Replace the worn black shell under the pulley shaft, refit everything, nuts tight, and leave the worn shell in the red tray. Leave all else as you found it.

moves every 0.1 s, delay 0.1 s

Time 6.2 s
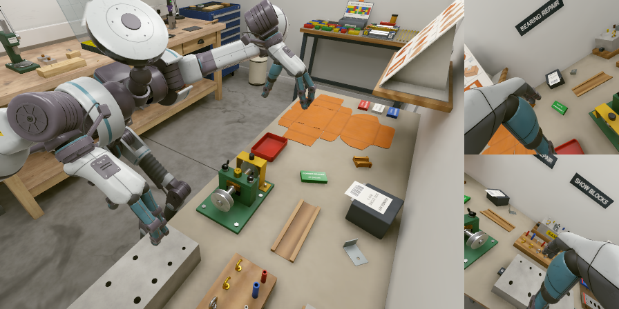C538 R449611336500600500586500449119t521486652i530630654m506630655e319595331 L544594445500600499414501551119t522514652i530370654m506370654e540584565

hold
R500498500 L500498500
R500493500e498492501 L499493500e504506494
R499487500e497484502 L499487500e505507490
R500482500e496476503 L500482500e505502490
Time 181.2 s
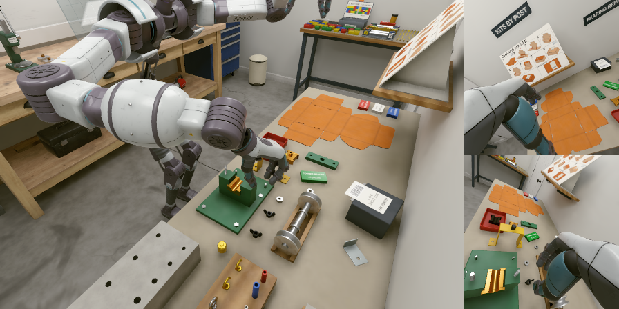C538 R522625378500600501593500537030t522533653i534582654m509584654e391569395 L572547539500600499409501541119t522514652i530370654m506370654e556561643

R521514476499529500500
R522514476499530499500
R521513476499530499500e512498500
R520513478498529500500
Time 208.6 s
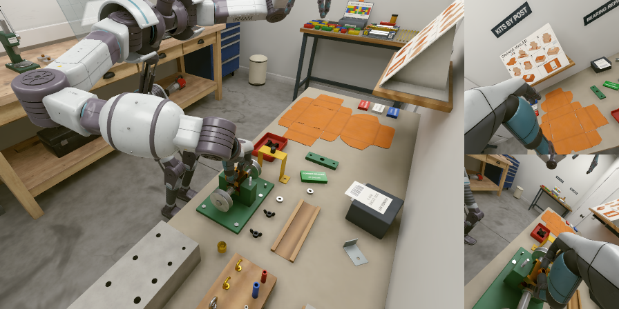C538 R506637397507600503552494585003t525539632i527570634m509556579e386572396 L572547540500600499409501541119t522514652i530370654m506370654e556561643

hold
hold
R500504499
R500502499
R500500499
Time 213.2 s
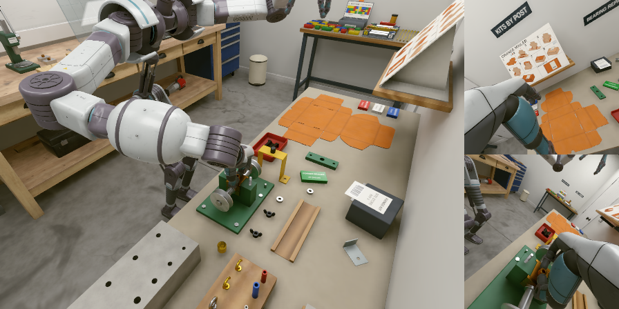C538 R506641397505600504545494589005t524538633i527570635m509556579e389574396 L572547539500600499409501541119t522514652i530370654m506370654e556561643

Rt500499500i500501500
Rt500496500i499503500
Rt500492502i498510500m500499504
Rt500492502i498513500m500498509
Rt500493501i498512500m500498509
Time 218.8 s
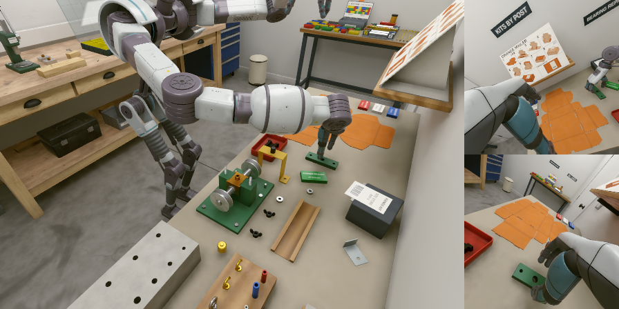C538 R587648444500600500555500583054t522521653i533595654m509595654e465584419 L573547539500600499409501541119t522514652i530370654m506370654e556561643

hold
R500507500
R501515500e503504503
R502519500e503505503
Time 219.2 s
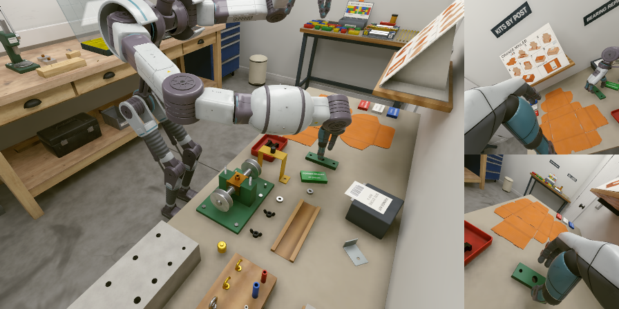C538 R587649444500600500555500583054t522521653i533595654m509595654e465584419 L572547539500600499409501541119t522514652i530370654m506370654e556561643

R501517499
R499516499
R500511500t500502500i500499500m500499500
R500506500t500505500i500496500m500495500
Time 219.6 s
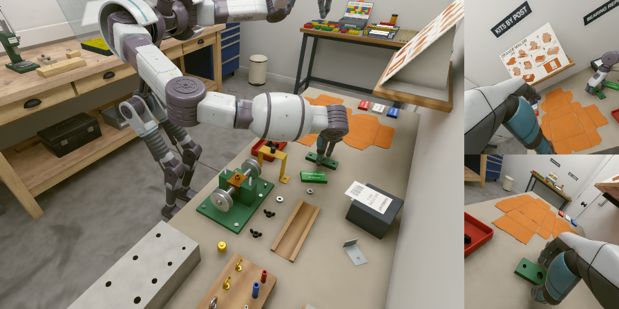C538 R588657444500600500555500583054t522521653i533595654m509595654e466587420 L573547539500600499409501541119t522514652i530370654m506370654e556561643

hold
Rt500504500i500496500m500495500
Rt500504500i500496500m500495500
Ri500496500m500495500
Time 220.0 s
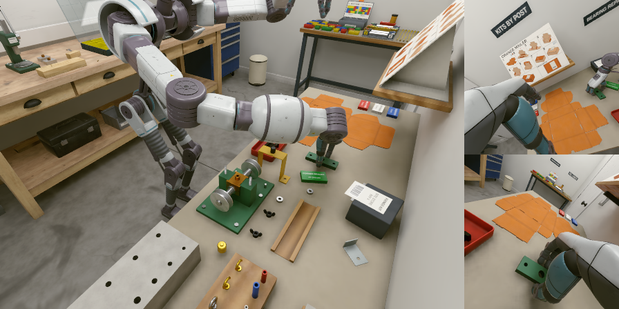C538 R588658444500600500555500583045t522525653i533592654m509590654e466588421 L572547539500600499409501541119t522514652i530370654m506370654e556561643

Rt499503500i500496500m500495500
Rt499504500i500496500m500495500
Ri500496500m500501500
Rt500499500i500496500m500501500
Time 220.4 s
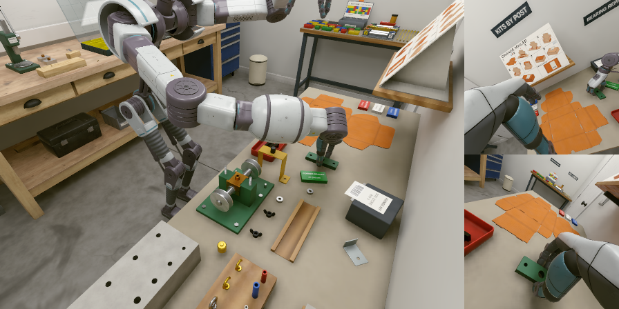C538 R588658444500600500555500583037t521528653i533586654m509586655e466588421 L572547539500600499409501541119t522514652i530370654m506370654e556561643

Rt500505499i500499500m500497499
Rt501515497i500495499m499491498
Rt502524494i499490497m499487496
Rt502526493i499488497m499487496
Rt502526493i499488497m500486495
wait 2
R500494500
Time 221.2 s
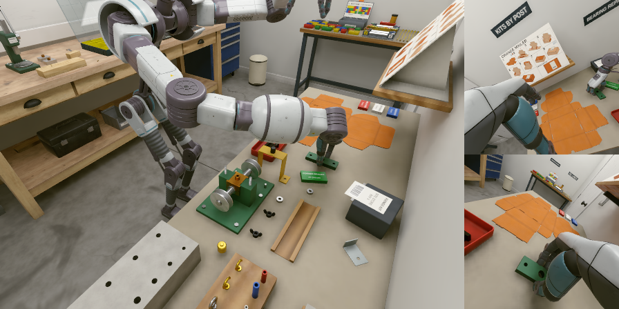C538 R588658444500600500555500583034t521530653i534585654m510585654e466588421 L572547539500600499409501541119t522514652i530370654m506370654e556561643

R499486500
R495477498
R488472494
R478466488e478483482
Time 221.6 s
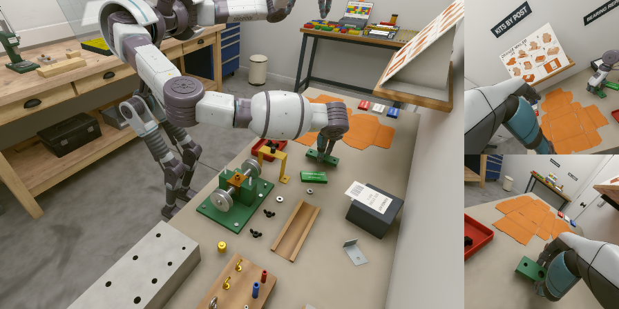C538 R587653444500600500555500583034t521530653i534585654m510585654e465586419 L573547539500600499409501541119t522514652i530370654m506370654e556561643

R469462483e470480478
R464458479e464479476
R461459479e463480477
R465463481
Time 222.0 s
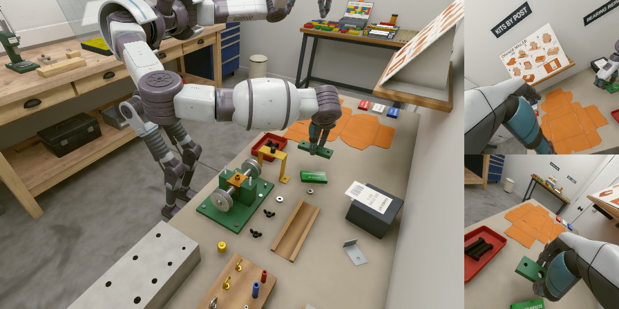C538 R574637436501600500555500583034t521530653i534585654m510585654e453578410 L573547539500600499409501541119t522514652i530370654m506370654e556561643

R470466484
R476475487
R480482489
R480490489
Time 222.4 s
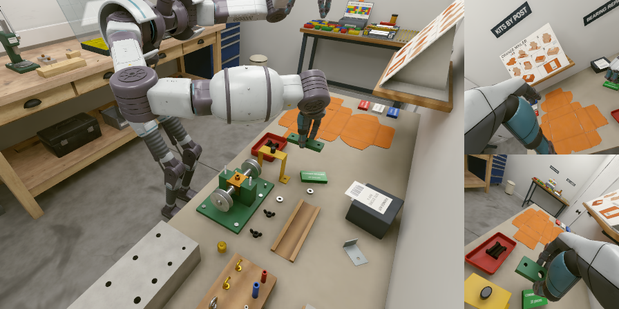C538 R562625429501600500555500583034t521530653i534585654m510585654e440573404 L572547539500600499409501541119t522514652i530370654m506370654e556561643

R476495486
R466499481e469498491
R457499476e460495489
R449497471e453495489
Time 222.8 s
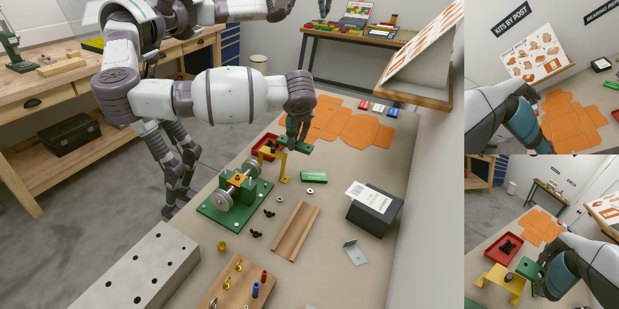C538 R550624422500600500555500583034t521530653i534585654m510585654e429572400 L573547539500600499409501541119t522514652i530370654m506370654e556561643

R444499469e449498491
R443497468e448496493
R444498469e449496496
R448499472t503526493i498488497e455495498
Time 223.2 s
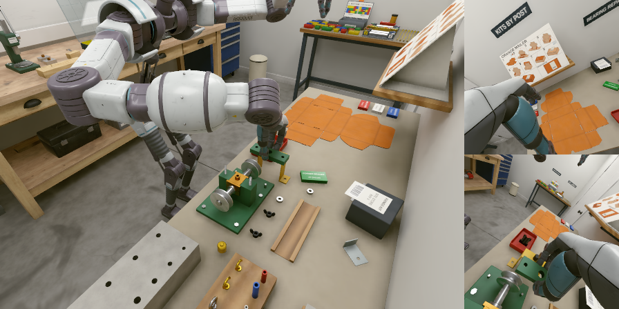C538 R527623409501600500555500583034t521530653i534585654m510585654e407570396 L572547539500600499409501541119t522514652i530370654m506370654e556561643

R455498475e461495500
R463500479e469497501
R471502483e478497501
R481505490
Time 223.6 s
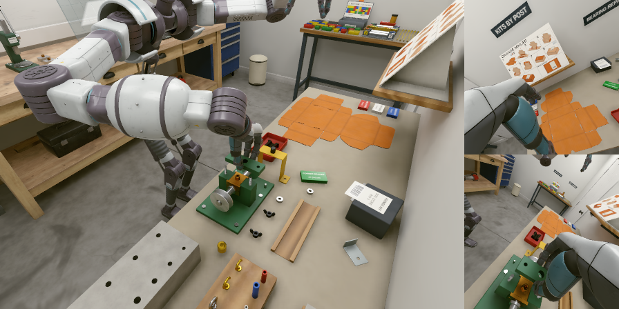C538 R509624399501600500555499583034t522530653i534585654m510585654e390569396 L572547539500600499409501541119t522514652i530370654m506370654e556561643

R490507495
R497505498500500501500
hold
hold
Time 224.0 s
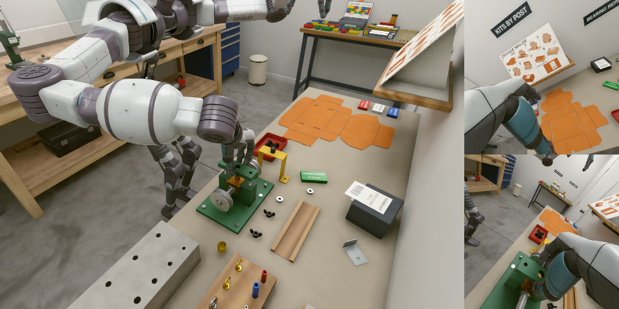C538 R505627396500600500555500583034t522530653i534585654m510585654e385569396 L572547539500600499409501541119t522514652i530370654m506370654e556561643

hold
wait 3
R500498501
hold
hold
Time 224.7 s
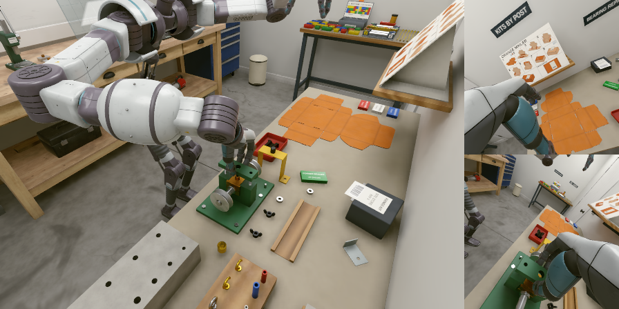C538 R505627396500600500555500583034t522530653i534585654m510585654e386569396 L573547539500600499409501541119t522514652i530370654m506370654e556561643

hold
R499498500500499500500
R499499500499498501500
R500500500
hold
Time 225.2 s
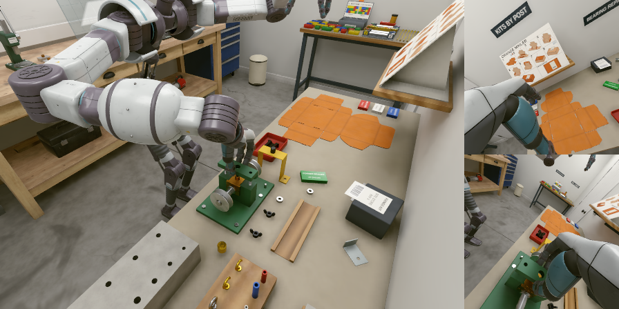C538 R505627396499600500554501584034t522530653i534585654m510585654e386569396 L572547539500600499409501541119t522514652i530370654m506370654e556561643

R500501500
R500502501
R500503501
R500502500
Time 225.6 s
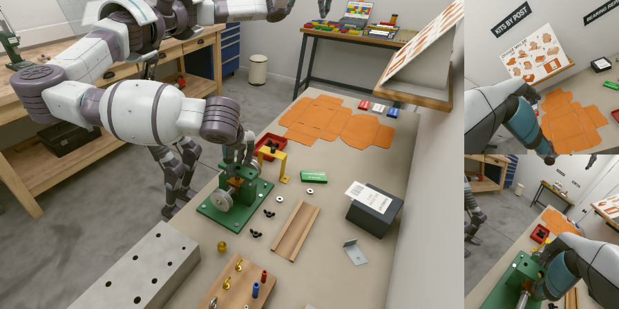C538 R505628396499600500554501584034t522530653i534585654m510585654e387569396 L573547539500600499409501541119t522514652i530370654m506370654e556561643

R500501500
hold
hold
hold
R499503500
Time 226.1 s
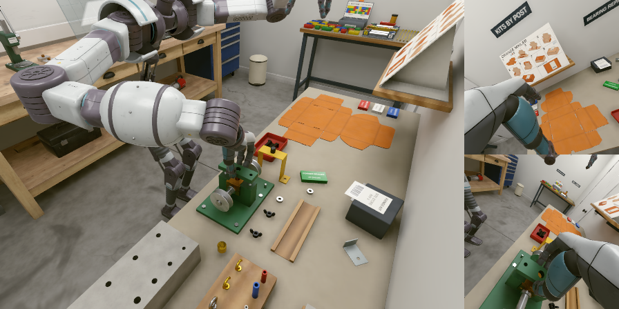C538 R505629396499600500554501584034t522530653i534585654m510585654e387569396 L573547539500600499409501541119t522514652i530370654m506370654e556561643

R499508500
R499511500
R500510500
R500508500
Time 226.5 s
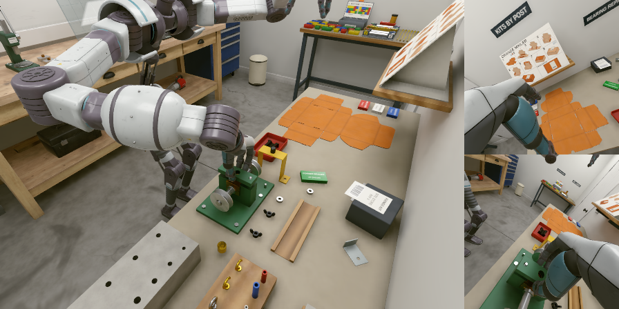C538 R505633396499600500554501584034t522530653i533585654m510585654e387570396 L573547539500600499409501541119t522514652i530370654m506370654e556561643

R500508501t501519495i499491498m499490497
R500505501t500507499i500497499m500497499
Rt500499500i500501500m500501500
hold
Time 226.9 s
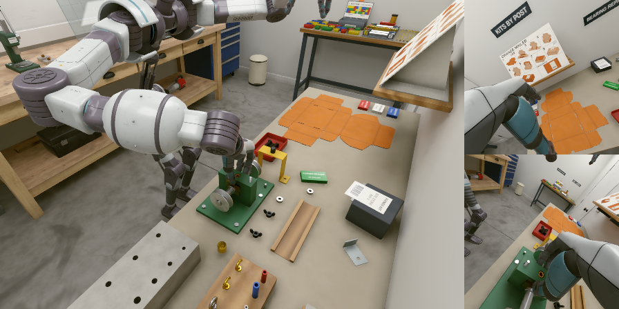C538 R505636396499600500554501584035t522529653i534585654m510585655e387571396 L572547539500600499409501541119t522514652i530370654m506370654e556561643

R500500500i500501500m500501500
Rt500500499i500501500m500501500
Rt500498500i500503500m500503500
Rt500494500i500507500m500508500
Rt500492500i500508500m500508500
Rt500494500i500505500
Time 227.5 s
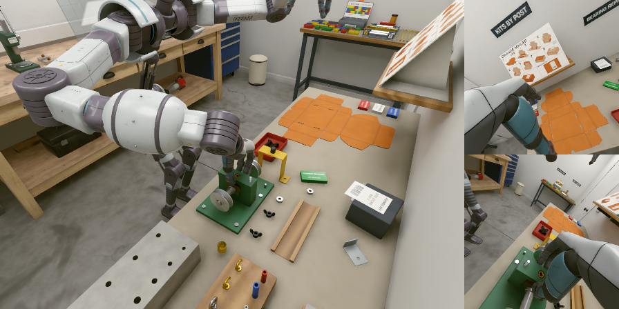C538 R505636396499600500554501584043t522526653i534590654m510590655e387571396 L572547539500600499409501541119t522514652i530370654m506370654e556561643

Ri500502500m499502500
hold
hold
Rt500501500
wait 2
R500494500
R500488500
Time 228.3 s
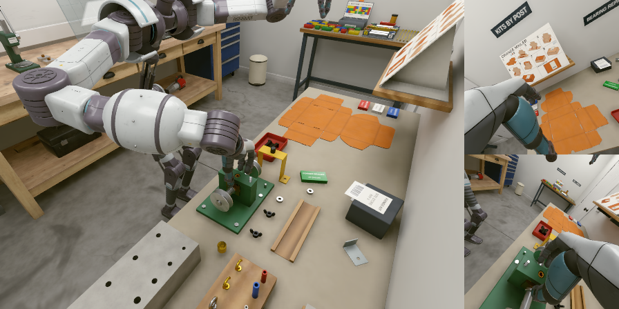C538 R505636396499600500554501584053t522521653i534595654m509595655e387571396 L572547539500600499409501541119t522514652i530370654m506370654e556561643

R500483500
R500482500
R500484500
R500487500
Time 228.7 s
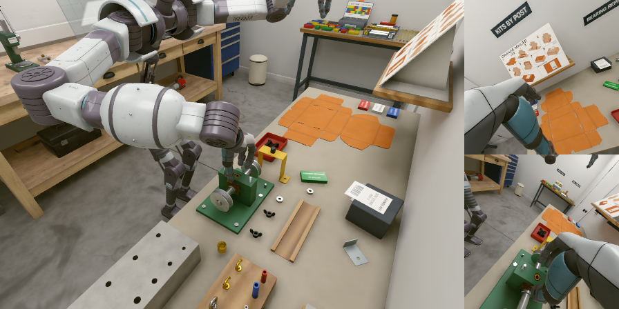C538 R505630396499600499554501584053t522521653i534595654m509595655e386570396 L572547539500600499409501541119t522514652i530370654m506370654e556561643

R500493500
hold
hold
hold
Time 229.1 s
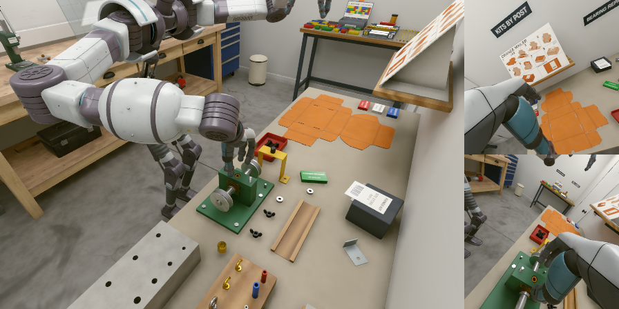C538 R505626396499600499554501584053t522521653i534595654m509595655e386569396 L572547539500600499409501541119t522514652i530370654m506370654e556561643

hold
Rt500499501i500502501m500499499
Rt499491501i497511502m499487494
Rt499479502i494522502m498469475
Rt500471499i493528499m499462452
Rt501474497i493524496m501475453
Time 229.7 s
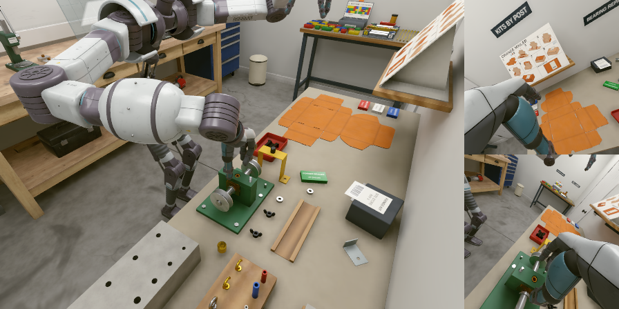C538 R505626397499600499554501584064t521507655i530611657m507573639e386569396 L572547539500600499409501541119t522514652i530370654m506370654e556561643

Ri493513496m501490465
Rm501499485
Rm500498492
Rm500499497
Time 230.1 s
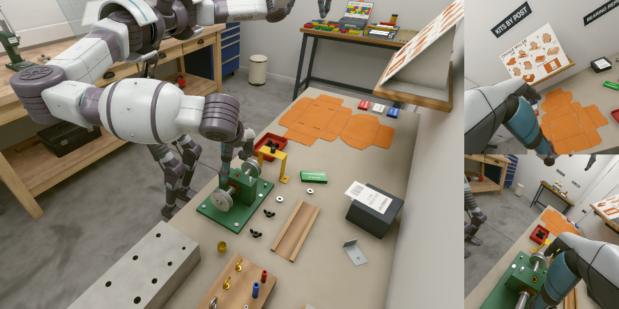C538 R505626397499600499554501584083t522487652i523627654m508555596e386569396 L572547539500600499409501541119t522514652i530370654m506370654e556561643

hold
Rm500500499
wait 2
R500499500
R502496500e501497500
R506493499500501500500t500507502i500498501e505494499
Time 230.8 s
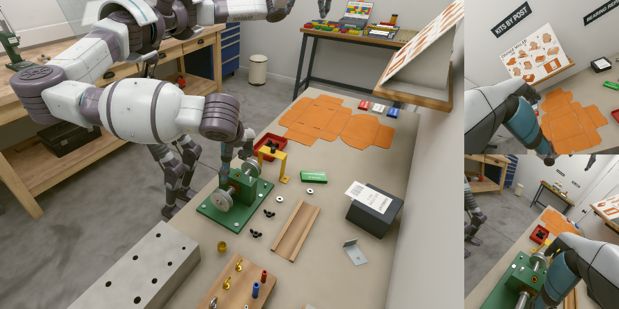C538 R505626396499600499554501584083t522487652i522627654m508554593e386569396 L572547539500600499409501541119t522514652i530370654m506370654e556561643

R511493498500502500500t500511502i500494501e508497499
R516496498500503500500t500513501i500491501
R521497498500504499500t499512500i499490500
R523499497500505499500t499510500i499490500
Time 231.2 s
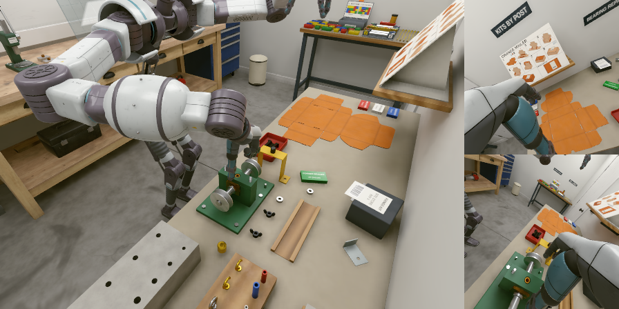C538 R509624396499600500556501583070t522497654i522621655m508554593e390568395 L572547539500600499409501541119t522514652i530370654m506370654e556561643

R524500496500506500500t500510500i500490500
R525501497500505500500t500509499i500490499
R525501497500505500500t501510494i501489494
R524501497500505499500t501511487i501489488
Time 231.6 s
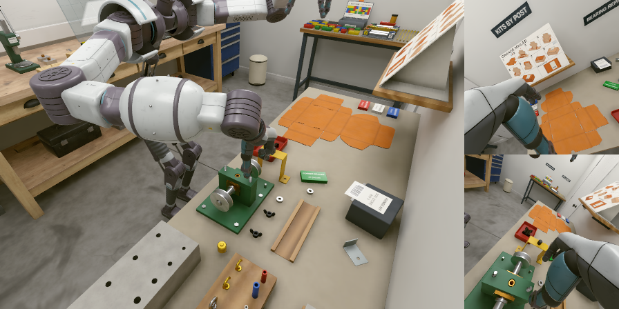C538 R520624395499600500563500578049t522510653i521606654m508554593e398570395 L572547539500600499409501541119t522514652i530370654m506370654e556561643

R525501497500505499500t502510483i502490484e518499501
R524503497499506499500t502507486i503491486
R522506498499505500500t501506491i502491492
R519509497500504500500t500508496i501490497
